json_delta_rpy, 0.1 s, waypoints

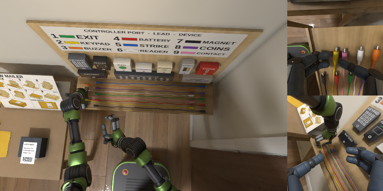R 497 189 172, 75 63 -21, 57 -45 69, 48, tips 0 -33 129, 12 32 131, -12 32 131. L 630 349 4, 1 0 -100, 99 -13 1, 17, tips 0 15 125, 12 -19 131, -12 -19 131. Base. Camera 394 -37 1268, 22 3 -98, 5 -100 -2

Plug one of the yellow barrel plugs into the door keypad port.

{"right": {"position": {"x": 1.1, "y": 0.6, "z": -0.6}, "rotation": {"roll": -0.1, "pitch": 0.1, "yaw": 0.0}, "thumb": {"thumb_x": 0.0, "thumb_y": -0.1, "thumb_z": -0.1}, "index": {"index_x": 0.0, "index_y": 0.1, "index_z": -0.1}, "middle": {"middle_x": 0.0, "middle_y": 0.1, "middle_z": -0.1}}, "left": {"position": {"x": 0.3, "y": -0.2, "z": -7.4}, "rotation": {"roll": -0.1, "pitch": 0.8, "yaw": 0.1}, "grip": 0.12, "thumb": {"thumb_x": 0.0, "thumb_y": 1.1, "thumb_z": 5.0}, "index": {"index_x": 0.0, "index_y": 4.5, "index_z": 0.0}, "middle": {"middle_x": 0.0, "middle_y": 4.5, "middle_z": 0.0}}, "base": {"forward": 0.6, "left": 0.2, "turn_left": 0.0}}
